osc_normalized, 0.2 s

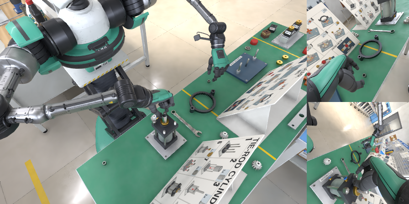R 460 25 153, 34 10 -93, -30 96 0, 7, tips 15 31 124, 16 63 125, 7 43 68, -10 40 60, -22 40 54. L 406 388 45, -6 -12 -99, -89 45 0, 21, tips 15 -21 124, 15 -72 125, 6 -43 73, -10 -40 66, -21 -39 59. Base. Camera 756 -223 733, -50 34 -80, 65 76 -8

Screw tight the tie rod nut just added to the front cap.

[0.000, 0.000, 0.000, 0.000, 0.000, 0.007, 0.85, -0.003, 0.010, -0.001, -0.002, -0.009, 0.000, -0.003, -0.001, 0.011, 0.000, -0.001, 0.012, 0.002, -0.003, 0.021, 0.000, 0.000, 0.000, 0.000, 0.000, 0.000, 0.56, 0.000, 0.000, 0.000, 0.000, 0.000, 0.000, 0.000, 0.000, 0.000, 0.000, 0.000, 0.000, 0.000, 0.000, 0.000, 0.000, 0.000, 0.000]
